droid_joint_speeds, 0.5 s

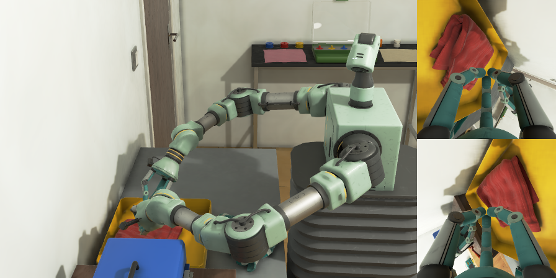R joints 79 26 -92 80 -109 37 27, 665 9 931, 44 62 -65, -78 -10 -62, 4, tips 0 -10 146, 9 5 146, -9 5 146. L joints 73 40 -81 81 -96 44 -1, 664 122 930, 44 -63 -64, 77 -11 63, 5, tips 0 11 147, 9 -5 146, -9 -5 146. Torso joints 373. Base. Camera 295 1465 1891, 10 -89 -45, -99 -10 -2

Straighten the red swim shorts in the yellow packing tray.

[-0.14, -0.22, 0.06, -0.42, 0.04, -0.23, -0.20, 0.97, 0.000, 0.000, 0.000, 0.000, 0.000, 0.000, 0.000, 0.000, 0.000, -0.14, -0.24, 0.16, -0.49, 0.26, -0.06, -0.64, 0.97, 0.000, 0.000, 0.000, 0.000, 0.000, 0.000, 0.000, 0.000, 0.000, 0.000, 0.000, 0.000, 0.000]
